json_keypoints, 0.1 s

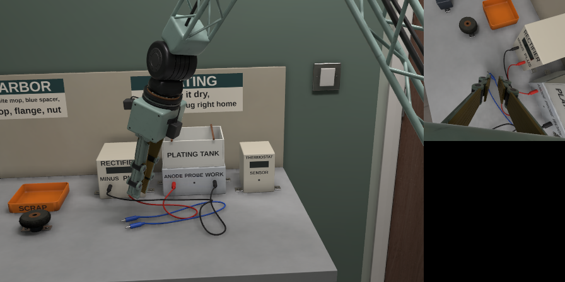R 786 253 99, 28 18 -94, 54 -84 1, 24. Base. Camera -244 693 584, 80 -51 -32, -55 -84 -2
{"arm": {"points": [752.3, 232.0, 212.2, 774.4, 271.4, 98.9, 798.0, 234.7, 99.1]}, "base": [0.0, 0.0, 0.000]}

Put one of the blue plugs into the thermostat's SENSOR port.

{"arm": {"points": [753.6, 233.5, 211.9, 775.1, 274.3, 98.9, 799.2, 238.0, 98.9]}}
